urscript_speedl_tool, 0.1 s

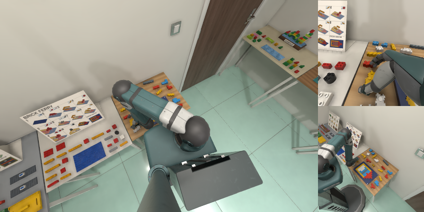R -241 942 288, -58 78 -21, -32 1 95, 76, tips 15 1 124, 21 92 125, 4 93 125. Base. Camera 994, 0 91 42, 100 0 0

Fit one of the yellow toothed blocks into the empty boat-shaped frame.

speedl(in_tool([-0.046, 0.004, 0.064, -0.08, 0.09, 0.06]), a=5)
rq_move(53)
set_thumb([0.000, 0.000, 0.000])
set_index([0.000, 0.000, 0.000])
set_middle([0.000, 0.000, 0.000])
set_base([0.000, 0.000, 0.00])
